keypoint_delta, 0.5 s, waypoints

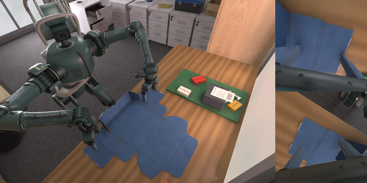R -251 714 346, 2 100 1, -11 -1 99, 89. L 38 746 655, 0 100 -1, 63 1 78, 110. Base. Camera 1587, -4 74 67, 100 6 0

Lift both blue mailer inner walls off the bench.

R505518459422506506591493506 L514490519494505490494494491 B500500500
